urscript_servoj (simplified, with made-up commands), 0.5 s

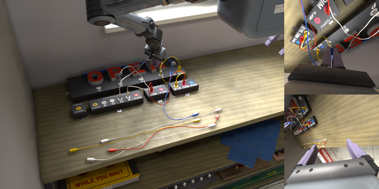R joints -53 50 34 132 -73 -5 -70, 210 -319 239, 13 51 -85, -18 -83 -53, 94. L joints 60 54 -104 107 -27 -32 70, 442 200 136, 39 -22 -90, 75 63 17, 11. Torso joints 626. Base. Camera -694 687 897, 74 -27 -62, -34 -94 0
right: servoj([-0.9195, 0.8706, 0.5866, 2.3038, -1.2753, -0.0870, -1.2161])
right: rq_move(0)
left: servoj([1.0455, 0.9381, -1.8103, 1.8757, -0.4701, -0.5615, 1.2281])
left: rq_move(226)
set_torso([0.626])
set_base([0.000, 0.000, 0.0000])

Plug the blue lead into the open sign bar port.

right: servoj([-0.9201, 0.8694, 0.5850, 2.3024, -1.2743, -0.0876, -1.2189])
left: servoj([0.9044, 0.6731, -1.7575, 1.6353, -0.2068, -0.5968, 1.3517])
left: rq_move(255)
set_torso([0.627])
